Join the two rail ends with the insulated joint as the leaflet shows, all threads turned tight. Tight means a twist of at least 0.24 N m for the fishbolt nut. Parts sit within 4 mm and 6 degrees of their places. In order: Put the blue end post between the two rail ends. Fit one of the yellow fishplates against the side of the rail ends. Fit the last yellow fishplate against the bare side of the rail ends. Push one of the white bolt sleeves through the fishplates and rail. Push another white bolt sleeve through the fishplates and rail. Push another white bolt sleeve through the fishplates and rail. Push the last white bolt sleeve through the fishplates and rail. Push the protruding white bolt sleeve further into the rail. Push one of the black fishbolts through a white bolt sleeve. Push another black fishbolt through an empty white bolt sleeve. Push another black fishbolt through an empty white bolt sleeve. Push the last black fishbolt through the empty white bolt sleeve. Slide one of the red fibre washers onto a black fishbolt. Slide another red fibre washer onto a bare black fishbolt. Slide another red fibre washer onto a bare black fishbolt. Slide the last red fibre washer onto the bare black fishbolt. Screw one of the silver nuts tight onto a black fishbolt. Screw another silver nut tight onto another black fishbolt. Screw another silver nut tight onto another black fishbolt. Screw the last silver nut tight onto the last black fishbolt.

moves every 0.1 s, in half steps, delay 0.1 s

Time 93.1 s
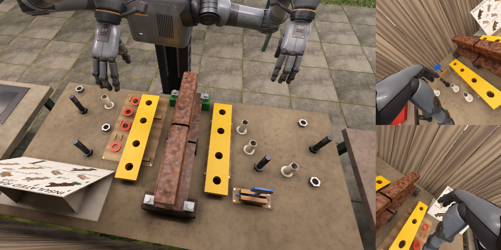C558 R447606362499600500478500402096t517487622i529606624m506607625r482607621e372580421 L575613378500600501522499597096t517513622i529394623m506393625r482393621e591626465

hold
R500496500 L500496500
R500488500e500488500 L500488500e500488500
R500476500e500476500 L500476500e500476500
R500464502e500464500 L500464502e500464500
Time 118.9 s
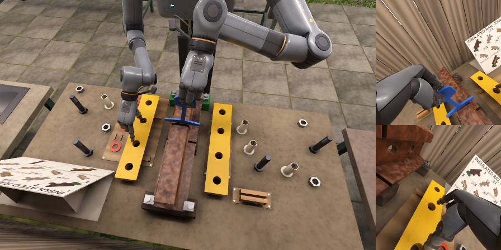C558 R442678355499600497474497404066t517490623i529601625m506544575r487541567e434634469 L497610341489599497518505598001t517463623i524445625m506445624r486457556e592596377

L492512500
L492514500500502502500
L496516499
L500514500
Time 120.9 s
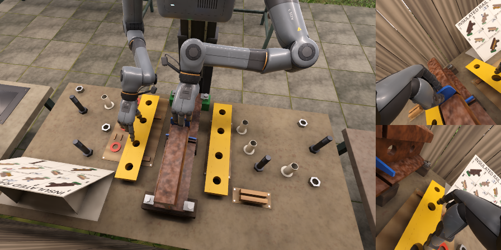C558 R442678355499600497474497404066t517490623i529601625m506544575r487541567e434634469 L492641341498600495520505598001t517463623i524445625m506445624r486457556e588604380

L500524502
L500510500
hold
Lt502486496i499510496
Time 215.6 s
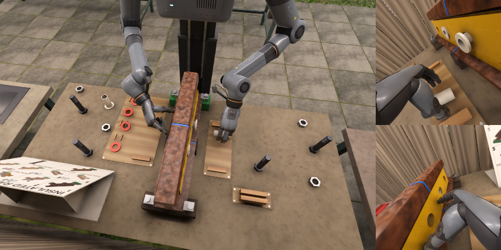C558 R482670357586550490482511402067t517490623i529602624m506544575r487540567e431633474 L537683356489599502516500599062t516493624i527416625m506414625r487460567e611618442

Ri499487503 L565486490502500517500m500501500
Ri499486503 L564508492504500524500e544448507
Ri499486503 L553516493503500521500e533458500
L539514493502500515500e519474499
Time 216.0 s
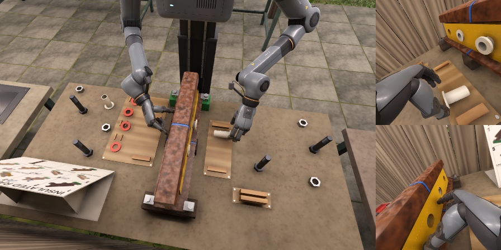C558 R481670357586550490482511402066t517490623i529601625m506544575r487540567e431633474 L548681355478598504516499599060t516492624i527416625m506415625r487460567e618610443

L521508497e508490500
Le502498500
L504502501
hold
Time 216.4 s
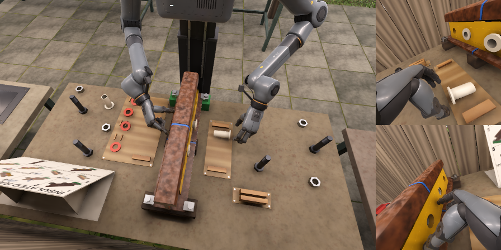C558 R481670357586550490482511402066t517490623i528600625m506544575r487540567e431633474 L553682354472596505516499599060t516492624i527416625m506415625r487460567e621606443

hold
hold
L502500500
L501500502
hold
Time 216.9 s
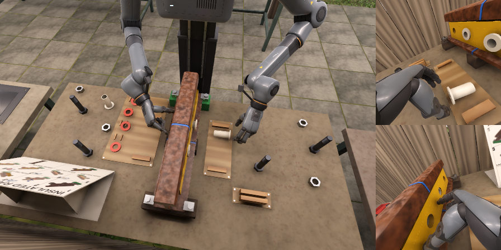C558 R481670357586550490482511402066t517490623i528600625m506544575r487540567e431633474 L552682354472596505516499599060t516492624i527416625m506415625r487460567e621607443

hold
hold
L494504500t500498500i500505500m500505500
L479506503500502502500
L464510505500506502500i500505500m500505500
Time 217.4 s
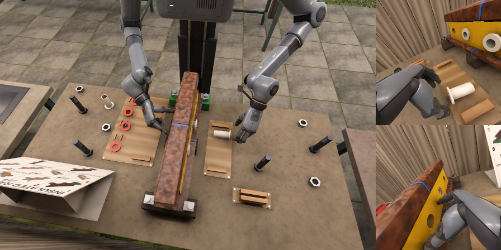C558 R481670357586550490482511402066t517490623i528600625m506544575r487540567e431633474 L551683354472596505516499599057t516491624i527418625m506417625r487460567e620608443

L455516505500506500500t500497500i500505500m500506500
L464526503498504500500i500505500m500506500
L476536504500504500500i500505500m500506500
L489536501t500497500i500505500m500506500
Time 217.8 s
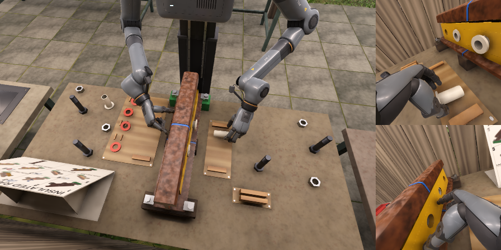C558 R481670357586550490482511402066t517490623i528600625m506544575r487540567e431633474 L543686355473596505519500598049t516489624i526423625m506424625r487460567e616613443

L498530501t500497500i500505500m500506500
L504516501t500496500i500505500m500506500
Lt500495500i500505500m500506500
Lt500494500i500505500m500506500
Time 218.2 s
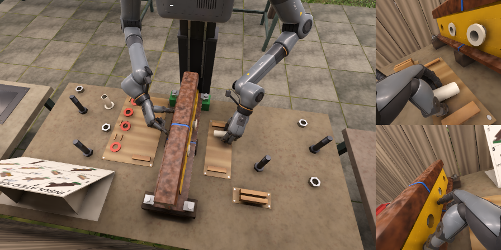C558 R481670357586550490482511402066t517490623i528600625m506544575r487540567e431633474 L541692355473596506521500598038t517485624i526430625m506432625r487460567e613617442

Lt500494500i500505500m500506500
Lt500493500i500505500m500506500
Lt500493500i500505500m500506500
Lt500497499i500501500m500502499
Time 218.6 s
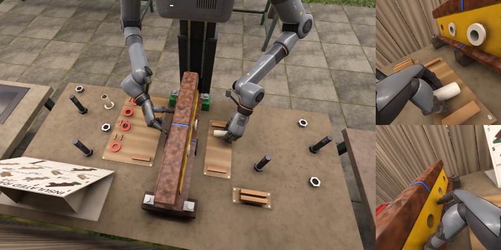C558 R481670357586550490482511402066t517490623i528600625m506544575r487540567e431633474 L541692355473596506520500598028t517480624i525435625m506437625r487460567e613617442

Lt501490498i500503499m500504498r500500499
Lt501483496i500506498m500507496r500500497
L502498500t502478495i499509497m500510496
L502486500r500500497
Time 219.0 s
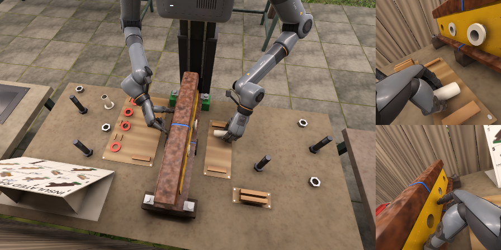C558 R481670357586550490482511402066t517490623i528600625m506544575r487540567e431633474 L541692355473596506520500598025t517478624i525436625m506438625r487460565e613617442

L504472501t502479495i499511497m500511496r500500497
L504466499r500500497
L504468499r500500497
L504480501e511488497
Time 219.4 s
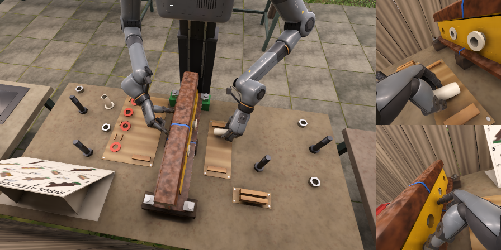C558 R481670357586550490482511402066t517490623i528600625m506544575r487540567e431633474 L541687355473596506520500598024t516478624i525436625m506439625r487460562e614615442

Li499510497r500500497e505494497
hold
hold
R513496505 Lr500499499
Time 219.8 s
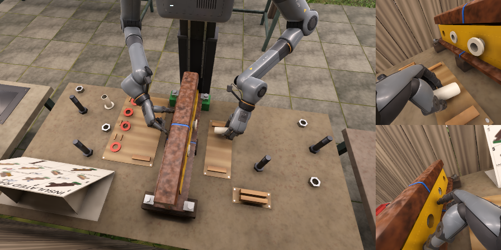C558 R481670357586550490482511402066t517490623i528600625m506544575r487540567e431633474 L541685355473596506520500598024t516478624i525436625m506439625r487460559e616613442

R505494505
R490490508
R477488509i499491501 Lr500499499
R472490505i500501500
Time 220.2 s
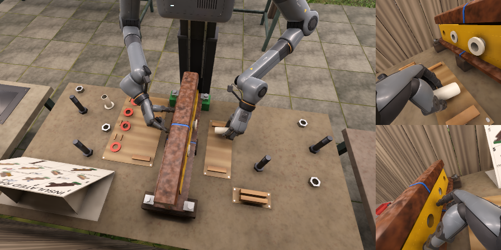C558 R480669357586550492484511402061t517490623i528591627m506544575r487540567e428632474 L541685355472596506520500598024t516478624i525436625m506439625r487459558e616613442

R474494504i501512498 L498500500
R485496502i501514497 Lr500499499
L498500500
hold
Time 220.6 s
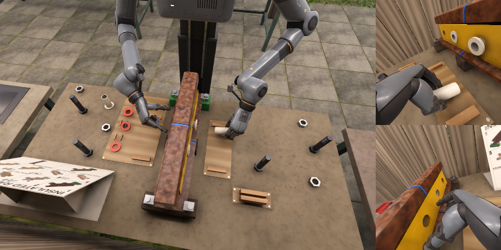C558 R476668358586550493486511402065t517489623i528598626m506544575r487540567e424630474 L541685355472596506520500598024t516478624i525436625m506439625r487458557e616613442

hold
Ri500501500
R500500498i500501500m500500504 L500498500
Rt500499500i500502500m500502521
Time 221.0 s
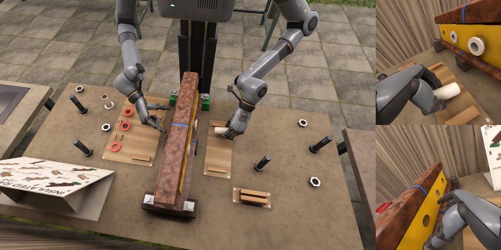C558 R476668359586550493486511402067t517489623i529602625m506544575r487540567e424630474 L541685355472596506520500598024t516478624i525436625m506439625r486458556e616614442

Rt500498499i500502499m500523541 L504500501
Ri500503499m500555544
Rm500555529
Rm500542509
